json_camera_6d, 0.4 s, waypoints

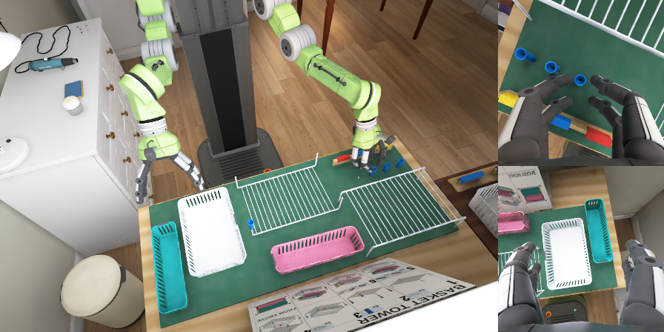R -193 59 738, 15 92 37, -98 18 -3, 126, tips 18 -74 147, 18 74 147, -18 74 147, -18 -74 147. L 399 -7 982, 30 77 57, -78 54 -32, 25, tips 18 21 147, 18 -21 146, -18 -20 146, -18 20 146. Base. Camera 870, -8 -59 -80
{"right": {"position": [-0.193, 0.059, 0.738], "rotation": [0.096, 0.359, -0.928, -0.983, 0.178, -0.033], "gripper": 0.126, "thumb": [0.018, -0.074, 0.147], "index": [0.018, 0.074, 0.147], "middle": [-0.018, 0.074, 0.147], "ring": [-0.018, -0.074, 0.147]}, "left": {"position": [0.399, -0.007, 0.982], "rotation": [0.552, 0.346, -0.759, -0.778, 0.541, -0.319], "gripper": 0.025, "thumb": [0.018, 0.021, 0.147], "index": [0.018, -0.021, 0.146], "middle": [-0.018, -0.020, 0.146], "ring": [-0.018, 0.020, 0.146]}, "base": [0.000, 0.000, 0.000]}

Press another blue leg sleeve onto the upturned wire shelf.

{"right": {"position": [-0.193, 0.059, 0.738], "rotation": [0.096, 0.358, -0.929, -0.983, 0.178, -0.033], "gripper": 0.126, "thumb": [0.018, -0.074, 0.147], "index": [0.018, 0.074, 0.147], "middle": [-0.018, 0.074, 0.147], "ring": [-0.018, -0.074, 0.147]}, "left": {"position": [0.400, 0.004, 0.998], "rotation": [0.551, 0.346, -0.759, -0.778, 0.541, -0.319], "gripper": 0.024, "thumb": [0.018, 0.019, 0.147], "index": [0.018, -0.020, 0.146], "middle": [-0.018, -0.020, 0.147], "ring": [-0.018, 0.020, 0.147]}, "base": [0.000, 0.000, 0.000]}
